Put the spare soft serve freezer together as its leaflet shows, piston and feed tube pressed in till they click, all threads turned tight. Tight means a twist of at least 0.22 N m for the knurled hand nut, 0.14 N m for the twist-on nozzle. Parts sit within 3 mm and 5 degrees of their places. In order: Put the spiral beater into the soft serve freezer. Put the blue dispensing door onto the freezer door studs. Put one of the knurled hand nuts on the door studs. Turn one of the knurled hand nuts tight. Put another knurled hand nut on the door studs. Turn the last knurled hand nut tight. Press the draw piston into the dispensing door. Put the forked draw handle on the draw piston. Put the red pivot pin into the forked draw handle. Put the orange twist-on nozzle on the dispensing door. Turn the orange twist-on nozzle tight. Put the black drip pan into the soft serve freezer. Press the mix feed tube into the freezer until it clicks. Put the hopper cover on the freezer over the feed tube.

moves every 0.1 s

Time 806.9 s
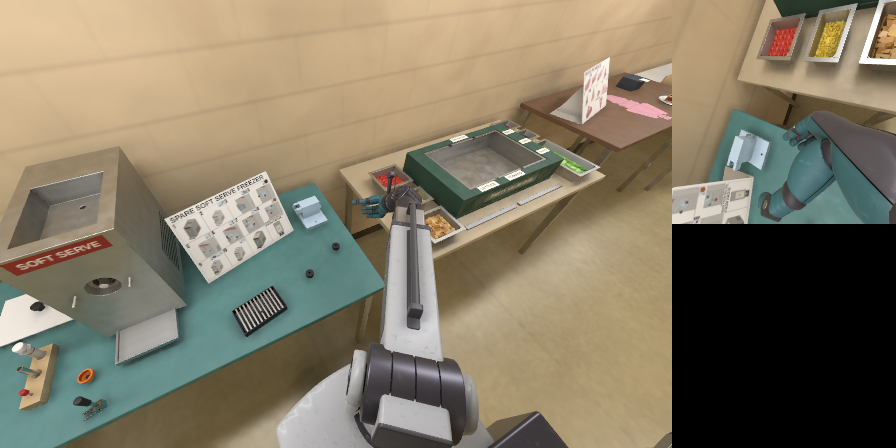C549 R524679432411539522544569557080t515500622i521595622m504595623r488596619l472594602e552638376 E474548

R471512527511478483500
R470512527511478483500
R470511526511478483500
R470511526511479483500
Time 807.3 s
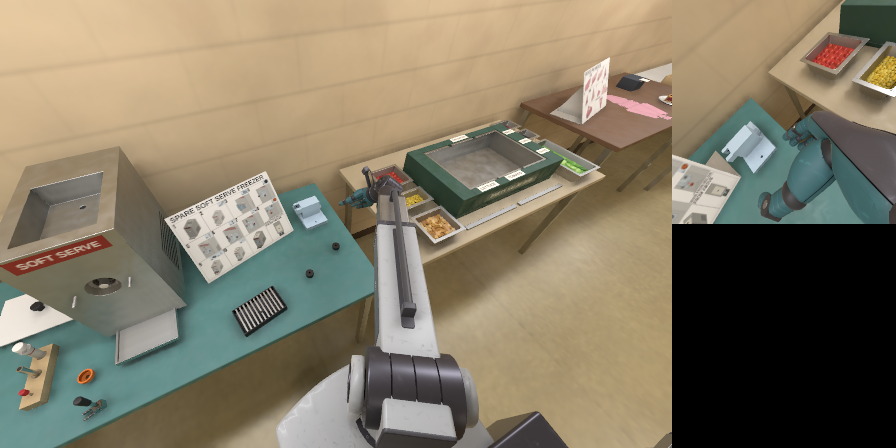C549 R512684442419558502536548580080t515500622i521595622m504595623r488596619l472594602e542640391 E474548

R469511526511479483500
R468511525511478483500
R469511525511478483500
R469511525511479483500
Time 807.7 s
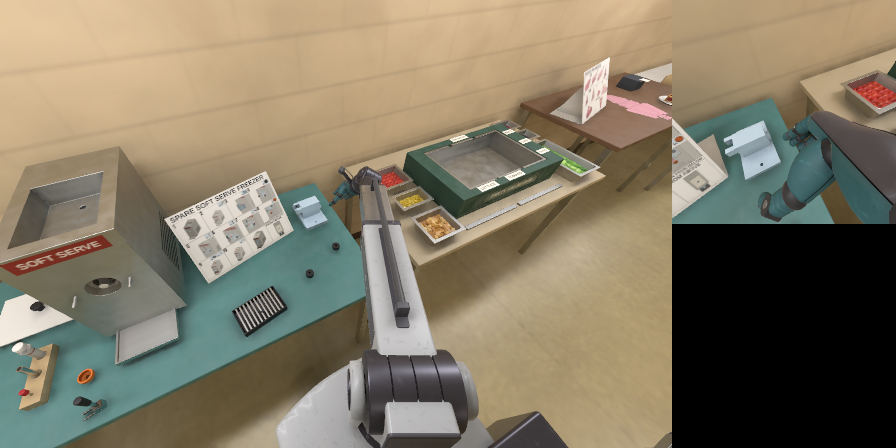C549 R499690453438577489517527595080t515500622i521595622m504595623r488596619l472594602e530641404 E474548

R469511525511479483500
R469511524511479483500
R468512524511479483500
R468512524511479483500
